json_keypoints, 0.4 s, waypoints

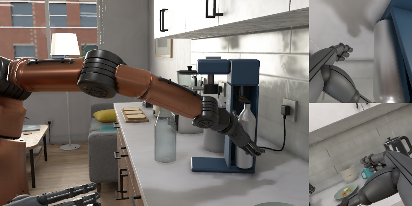R 512 -26 197, -5 99 -9, 94 8 32, 81, tips 13 -10 103, 18 89 104, 3 90 105, -11 90 102. L 573 631 161, 4 100 4, -53 -1 85, 81, tips 13 31 89, 18 -110 90, 3 -111 91, -10 -111 88. Camera 884 -327 417, -56 81 -17, 82 57 -1
{"right": {"points": [518.0, -145.3, 207.9, 464.5, -29.8, 180.8, 559.4, -22.1, 213.4], "thumb": [12.5, -10.3, 103.3], "index": [17.8, 89.0, 104.3], "middle": [3.3, 89.6, 105.3], "ring": [-10.6, 89.9, 102.2]}, "left": {"points": [567.8, 511.3, 155.7, 546.4, 630.4, 203.3, 599.6, 631.7, 118.0], "thumb": [13.0, 31.3, 88.9], "index": [18.2, -110.0, 89.5], "middle": [3.1, -110.7, 90.8], "ring": [-10.5, -111.0, 87.7]}}

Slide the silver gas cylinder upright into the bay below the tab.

{"right": {"points": [518.1, -144.9, 208.0, 464.6, -29.4, 180.8, 559.5, -21.7, 213.4]}, "left": {"points": [540.0, 529.8, 157.4, 560.9, 648.4, 206.7, 572.1, 645.3, 106.8], "thumb": [13.0, 31.5, 88.7], "index": [18.1, -110.2, 89.4], "middle": [3.1, -110.6, 91.2], "ring": [-10.4, -110.7, 87.3]}}
